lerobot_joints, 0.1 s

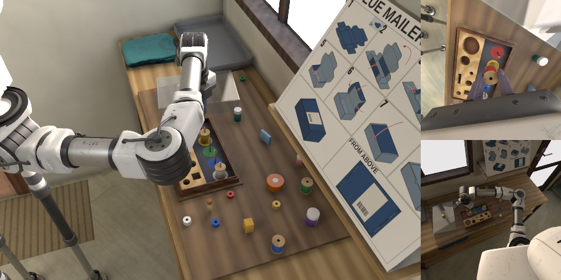R joints 20 98 -85 108 -81 92 -49, 626 273 131, 0 0 -100, 66 75 0, 30. Torso joints 603. Base. Camera 700 -580 877, -3 70 -71, 100 2 -3
{"j1.pos": 19.5, "j2.pos": 97.7, "j3.pos": -85.1, "j4.pos": 108.4, "j5.pos": -81.1, "j6.pos": 92.1, "j7.pos": -49.3, "grip.pos": 27, "t1.pos": 603.2, "forward.pos": 0.0, "left.pos": 0.0, "turn_left.pos": 0.0}

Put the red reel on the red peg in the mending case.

{"j1.pos": 15.0, "j2.pos": 97.3, "j3.pos": -86.2, "j4.pos": 104.9, "j5.pos": -81.7, "j6.pos": 91.3, "j7.pos": -48.3, "grip.pos": 21, "t1.pos": 603.2, "forward.pos": 0.0, "left.pos": 0.0, "turn_left.pos": 0.0}
